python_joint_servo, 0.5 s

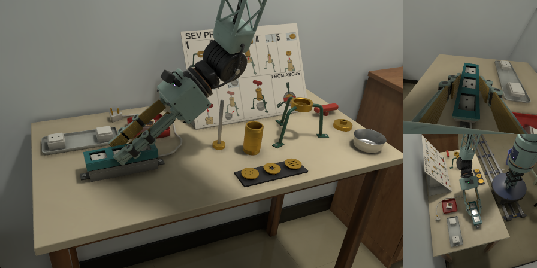R joints -23 57 107 97 50 24, 703 559 67, -4 81 -59, 100 1 -5, 57. Torso joints 143. Camera -90 677 589, 79 -33 -52, -36 -93 4
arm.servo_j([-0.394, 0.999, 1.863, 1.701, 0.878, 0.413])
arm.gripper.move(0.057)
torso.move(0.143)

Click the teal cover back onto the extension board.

arm.servo_j([-0.389, 1.002, 1.854, 1.676, 0.881, 0.460])
arm.gripper.move(0.047)
